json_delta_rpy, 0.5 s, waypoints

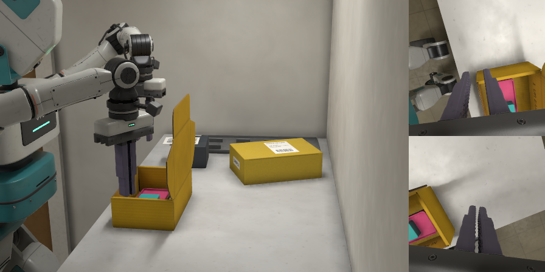R 473 -265 949, -1 0 -100, -52 -85 1, 6. L 399 121 958, -1 0 -100, 100 -5 -1, 24. Base. Camera 856 -1391 1411, -17 94 -28, 98 18 -1

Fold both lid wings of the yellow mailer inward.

{"right": {"position": {"x": 23.1, "y": 14.1, "z": 27.7}, "rotation": {"roll": -0.5, "pitch": 0.3, "yaw": -41.0}, "grip": 0.19}, "left": {"position": {"x": 100.0, "y": 50.8, "z": 30.0}, "rotation": {"roll": 0.1, "pitch": -0.4, "yaw": -1.0}}, "base": {"forward": 0.2, "left": -0.1, "turn_left": 0.0}}
